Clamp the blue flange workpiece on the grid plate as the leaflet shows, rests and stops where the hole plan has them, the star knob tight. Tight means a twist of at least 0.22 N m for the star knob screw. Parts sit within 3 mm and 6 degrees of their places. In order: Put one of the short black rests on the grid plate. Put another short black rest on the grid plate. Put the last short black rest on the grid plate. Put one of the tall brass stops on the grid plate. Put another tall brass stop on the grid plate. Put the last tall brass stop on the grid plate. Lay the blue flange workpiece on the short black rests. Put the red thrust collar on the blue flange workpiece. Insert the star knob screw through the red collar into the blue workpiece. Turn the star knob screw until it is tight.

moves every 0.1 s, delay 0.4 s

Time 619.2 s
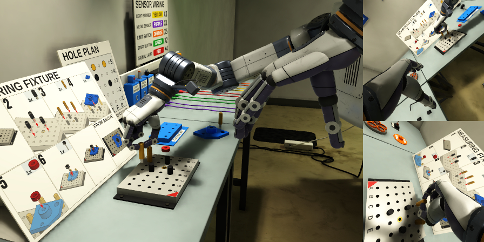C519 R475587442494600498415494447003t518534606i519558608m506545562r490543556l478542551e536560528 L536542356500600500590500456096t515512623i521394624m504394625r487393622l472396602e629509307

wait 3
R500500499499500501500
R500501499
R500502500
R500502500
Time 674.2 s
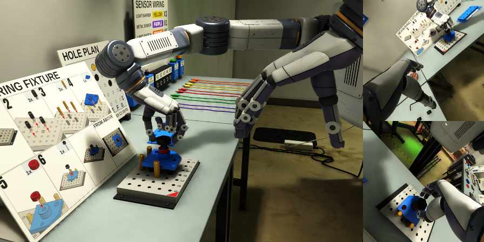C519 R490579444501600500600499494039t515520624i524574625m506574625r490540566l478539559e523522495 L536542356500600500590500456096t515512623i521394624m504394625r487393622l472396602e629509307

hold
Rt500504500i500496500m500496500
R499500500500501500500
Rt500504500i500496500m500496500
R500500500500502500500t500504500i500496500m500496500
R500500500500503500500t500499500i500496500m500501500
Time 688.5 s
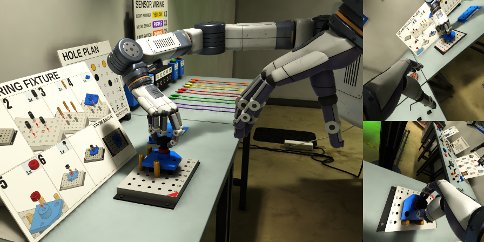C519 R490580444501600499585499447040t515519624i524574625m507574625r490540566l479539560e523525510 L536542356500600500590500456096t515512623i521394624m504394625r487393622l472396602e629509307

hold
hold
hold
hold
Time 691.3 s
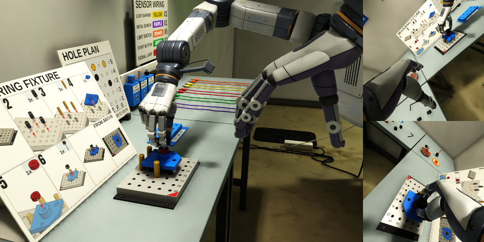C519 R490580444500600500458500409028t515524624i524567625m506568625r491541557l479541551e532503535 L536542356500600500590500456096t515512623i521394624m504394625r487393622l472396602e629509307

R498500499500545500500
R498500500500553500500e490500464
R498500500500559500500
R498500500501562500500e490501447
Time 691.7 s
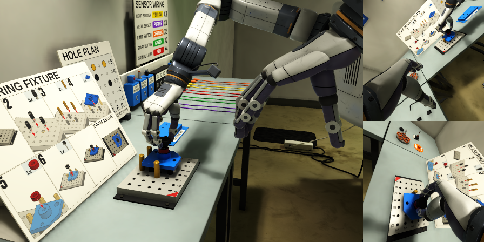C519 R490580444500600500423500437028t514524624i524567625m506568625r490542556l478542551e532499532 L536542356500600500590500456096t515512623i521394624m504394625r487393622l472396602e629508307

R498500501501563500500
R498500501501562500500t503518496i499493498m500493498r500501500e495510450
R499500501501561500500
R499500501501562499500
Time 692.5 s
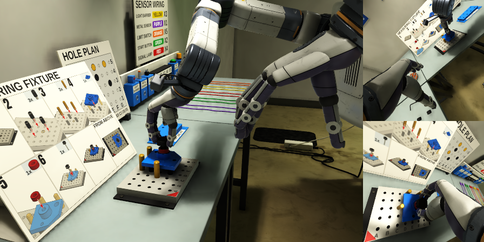C519 R489580444499600499440500580028t514524624i524566625m506568625r490543556l478542550e525504499 L536542356500600500590500456096t515512623i521394624m504394625r487393622l472396602e629509307

hold
R499500501500498500500t503513497i499495499m500495498
R499500501500495500500t501505499i500498499m500498499
R499500501499484499500t500499500i500501500m500501500
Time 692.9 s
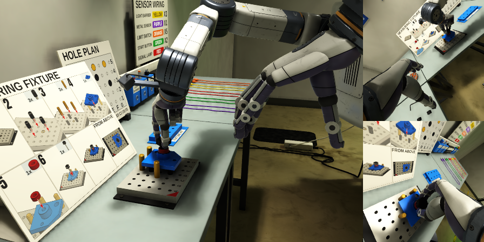C519 R489580444499600500479499598028t514524624i524566625m506568625r490543556l478542550e525508491 L536542356500600500590500456096t515512623i521394624m504394625r487393622l472396602e629509307

R499500500499471499500t500497500i500503500m500503500
R500500500500456499500t499496500i500506500m500505500
R501500500500446499500e502483536
R502500500500441500500t499498500
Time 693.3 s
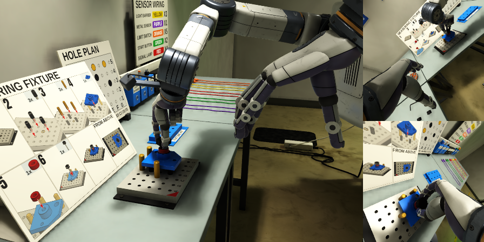C519 R489580444499600501476499597029t514523624i524567625m506568625r490543556l478542550e525508492 L536542356500600500590500456096t515512623i521394624m504394625r487393622l472396602e629509307

R502500499500440500500t500499500r500500501l500500501e506488548
R501501499500440499500t501500500i500501500r500498503l501498502
R501501500500440499500t501501500r500497504l501498505e510498551
R501500500499442500500r500498506l500499503
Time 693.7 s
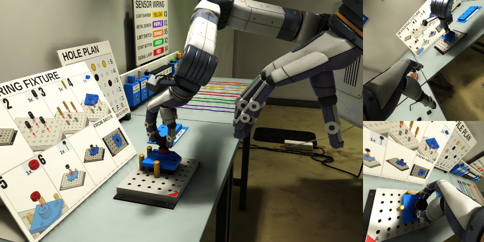C519 R489580444500600500427500568038t514519624i524571625m506573625r490543556l478542550e525503502 L536542356500600501590500456096t515512623i521394624m504394625r487393622l472396602e629509307

R501499500499445500500i500501501r500499505l500499502e512496537
R501500500499454499500r500500504l500499504e510492523
R500499500499464499500
R499500500499470500500r500500502l501500503
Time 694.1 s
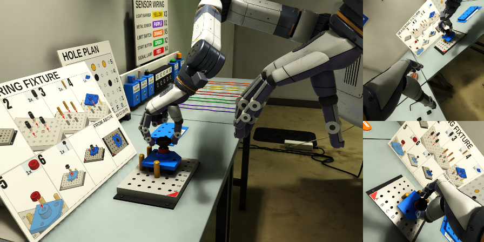C519 R489580444500600501401501489040t514519624i524573625m506574625r490541559l479540553e528500522 L536542356500600500590501456096t515512623i521394624m504394625r487393622l472396602e629508307

R499500500498471500500r500500502l501500502e501510510
R500500500499471500500
R500499500499469500500
R500500500500468500500
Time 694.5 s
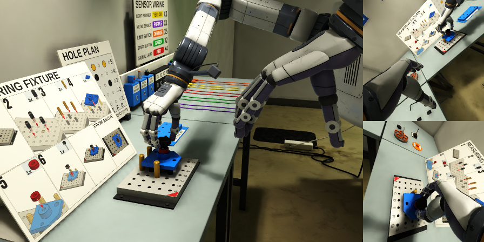C519 R490580444500600501429501430040t514519624i524574626m506574625r490540564l478539558e532498532 L536542356500600500590500456096t515512623i521394624m504394625r487393622l472396602e629509307

R500501501500468500500e495532500
R500501501500462500500
R500500500500454500500e489529477
R500500500500447500500
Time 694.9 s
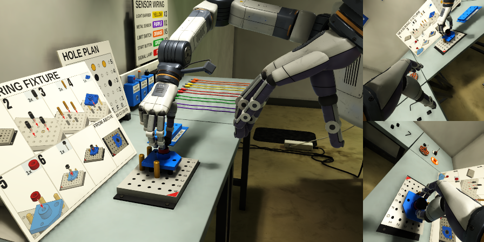C519 R490580443500600500464500407040t514519624i524574626m506574625r490540566l479539559e532506536 L536542356500600500590500456096t515512623i521394624m504394625r487393622l472396602e629509307

R500501500500443500500e486516451
R500501500500441500500
R500500500501439500500e492502435
R500500500501439501500
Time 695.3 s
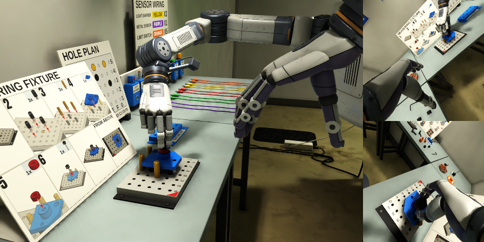C519 R490580444500600500518500402040t514519624i524574626m506574625r490540566l479539560e529519532 L536542356500600500590500456096t515512623i521394624m504394625r487393622l472396602e629509307

R499500500501439501500e501495435
R499499501502450500500
R499498501502473501500
R499499501502491501500
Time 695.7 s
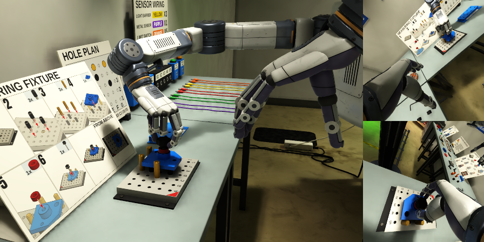C519 R490580444500600499585499447040t514519624i524574626m506574625r490540566l479539560e523525510 L536542356500600500590500456096t515512623i521394624m504394625r487393622l472396602e629509307

hold
hold
hold
hold
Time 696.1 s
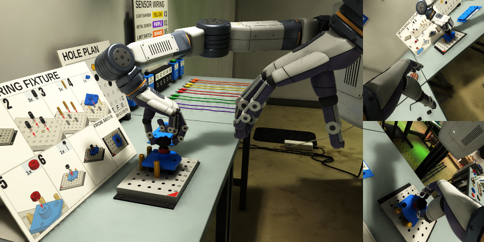C519 R490580444501600499599499511040t514519624i524574626m506574625r490540566l479539560e524523491 L536542356500600500590500456096t515512623i521394624m504394625r487393622l472396602e629509307

Rt501505500i500493500m500495500
hold
R500501500500501500500t500505500i500493500m500495500
R500501500500502500500t500499500i500493500m500495500
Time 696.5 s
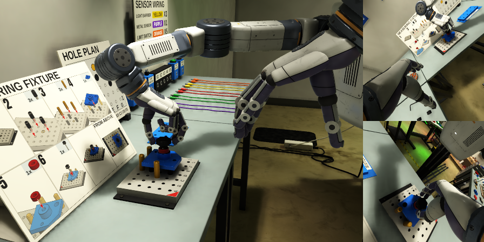C519 R490580444500600500599500512040t514519624i524574626m506574625r490540566l479539560e524523490 L536542356500600500590500456096t515512623i521394624m504394625r487393622l472396602e629509307

R500501500500503500500t500503499i499496499m500499499
R500500500500506500500t501511498i499494498m500496498r500500498l500501498
R499500500500513500500t502518496i498492497m500494497r500500497l500500497
R499500499500522500500t502519496m500493498r500500497l501500497
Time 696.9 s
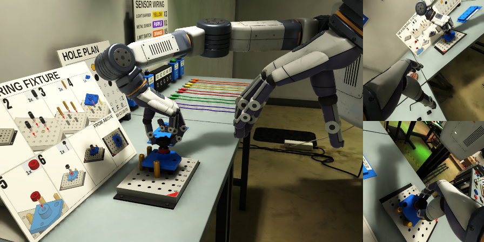C519 R490580444500600500599500512031t515522625i524568626m506570625r490540566l479539560e524523490 L536542356500600500590500456096t515512623i521394624m504394625r487393622l472396602e629509307

R500500499500538501500t502517496i498491498r500500497l501500497e498500539
R500500499500552501500t502516496i498490497r500500497
R500500499499559500500r500500497l500500498e504498566
R500500499499561500500r500500497l500500498
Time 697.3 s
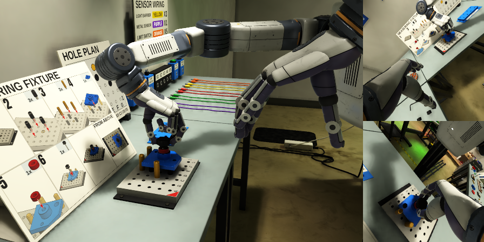C519 R490580444500600501600500502029t515524624i524567626m506569625r490540564l479539558e524524493 L536542356500600500590500456096t515512623i521394624m504394625r487393622l472396602e629509307

R499500499499562500500e512490561
R499500499499561500500t501516496r500501497l500501498
R499500499499554501500e515476541
R499500499499546501500
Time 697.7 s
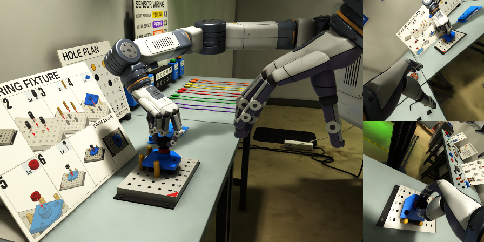C519 R490580444500600501580501439028t515524624i524567626m506568625r490540561l479539555e524524513 L536542356500600500590501456096t515512623i521394624m504394625r487393622l472396602e629509307

R498500499499542501500e509458509
R498500499499536500500r499501499l500501499
R498500500499529500500e506455488
R498500500500526500500
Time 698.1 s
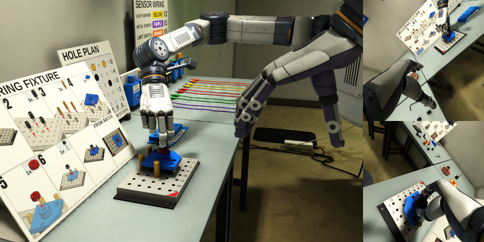C519 R490580444501600501508501400028t515524624i524567625m506568625r490541558l479540552e529518534 L536542356500600500590501456096t515512623i521394624m504394625r487393622l472396602e629509307

R498500500500526500500i499491498r500502499l500501499e504467482
R499501500501528500500e500491492
R499501500501532500500e495514501
R498500500500535500500e492527503
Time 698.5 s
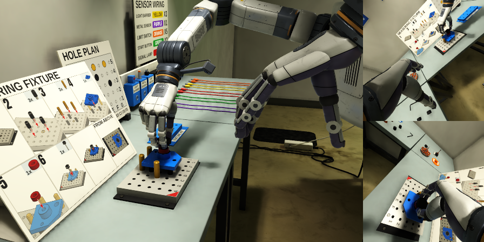C519 R490580444500600500457500410028t515524624i524567625m506568625r490541557l478541551e532501534 L536542356500600500590500456096t515512623i521394624m504394625r487393622l472396602e629509307

R498500501499538500500
R498500501500547500500
R498501500501556500500e489500459
R498501500501560500500
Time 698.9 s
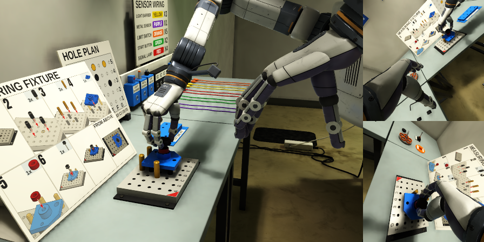C519 R490580443500600501425501433028t514524624i524566626m506568625r490543556l478542550e532495530 L536542356500600500590500456096t515512623i521394624m504394625r487393622l472396602e629508307

R498500501501561500500e491504448
R498500502501561500500
R499500502501561500500e496512451
R499501502501561500500e499512453
